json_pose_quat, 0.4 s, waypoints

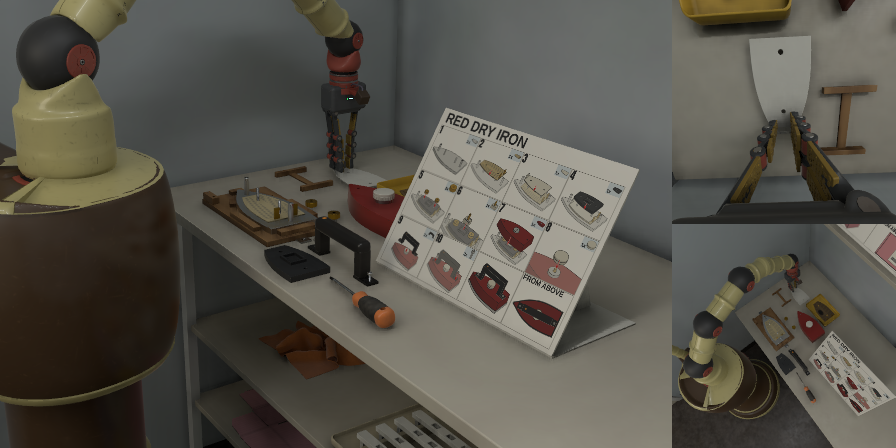R 756 102 31, 0 0 -100, -99 17 0, 21. Base. Camera -667 -1412 701, 63 68 -37, 74 -68 1
{"arm": {"position": [0.756, 0.102, 0.031], "rotation": [0.002, -0.645, 0.764, -0.001], "gripper": 0.021}, "base": [0.000, 0.000, 0.000]}

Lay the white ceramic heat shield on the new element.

{"arm": {"position": [0.704, 0.094, 0.080], "rotation": [0.001, -0.645, 0.764, -0.001], "gripper": 0.000}}
